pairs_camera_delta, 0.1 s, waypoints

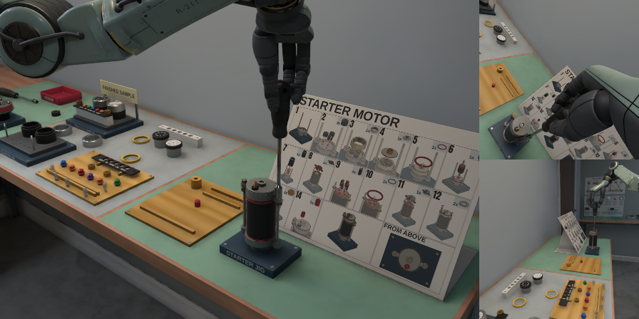R 55 -101 803, 1 91 42, 28 -41 87, 20, tips 17 43 150, 28 77 151, 5 87 151, -16 63 143. Base. Camera 580, -1 -91 -42

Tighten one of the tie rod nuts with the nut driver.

position x=-1 y=-3 z=+10 rotation rx=+0.3 ry=+33.1 rz=+15.6 grip=-15 thumb thumb_x=+0 thumb_y=+8 thumb_z=-2 index index_x=-1 index_y=-2 index_z=-1 middle middle_x=+0 middle_y=-7 middle_z=-2 ring ring_x=+0 ring_y=-1 ring_z=+0 | base forward=+0 left=+0 turn_left=+0.0
